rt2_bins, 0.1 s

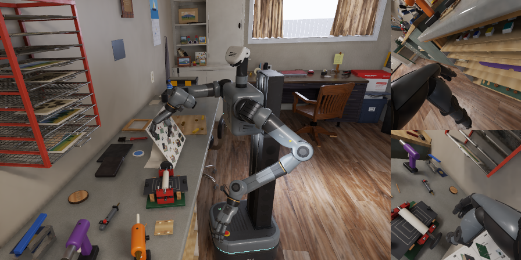R 503 163 1038, -3 2 -100, 99 10 -3, 48, tips 16 14 124, 26 79 125, 6 79 125, -16 79 121. L 240 436 633, 0 -1 -100, -71 -70 1, 96, tips 17 13 122, 29 -106 123, 6 -107 125, -18 -107 121. Base. Camera 430 1312 1568, -8 -91 -41, -99 10 -4

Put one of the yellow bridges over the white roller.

0 128 108 139 129 129 134 126 128 128 128 128 128 128 128 128 128 128 128 128 128 128 128 128 128 128 0 128 128 128 128 128 128 128 128 128 128 128 128 128 128 128
